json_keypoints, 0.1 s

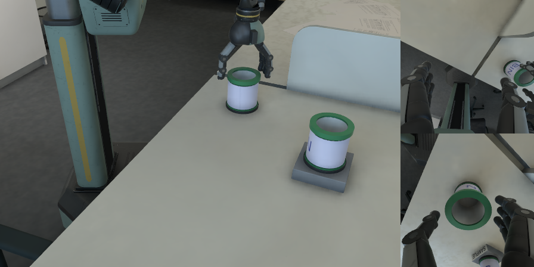R 425 -298 109, -1 -2 -100, 96 27 -2, 112, tips 0 -64 145, 23 60 147, 0 66 147, -23 61 147. L 484 -47 235, 0 0 -100, 0 -100 0, 126, tips 0 76 145, 23 -74 147, 0 -74 147, -23 -74 147. Camera 306 -1345 622, 0 82 -57, 100 0 0
{"right": {"points": [426.2, -296.1, 228.5, 361.4, -316.1, 109.6, 488.3, -280.2, 107.5], "thumb": [0.0, -63.6, 145.0], "index": [23.0, 60.4, 147.0], "middle": [0.0, 66.0, 146.8], "ring": [-23.0, 61.3, 146.9]}, "left": {"points": [483.8, -47.4, 354.6, 483.5, -120.2, 234.5, 483.5, 25.9, 234.8], "thumb": [0.0, 75.7, 144.9], "index": [23.0, -74.0, 146.6], "middle": [0.0, -74.0, 146.6], "ring": [-23.0, -74.0, 146.5]}}

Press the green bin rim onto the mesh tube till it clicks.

{"right": {"points": [426.4, -296.9, 250.5, 358.6, -317.8, 131.6, 491.6, -280.2, 129.5], "thumb": [0.0, -67.7, 144.1], "index": [23.0, 64.4, 146.8], "middle": [0.0, 68.9, 146.8], "ring": [-23.0, 64.8, 146.2]}, "left": {"points": [483.6, -47.3, 354.8, 483.4, -120.2, 234.7, 483.4, 25.9, 234.9]}}
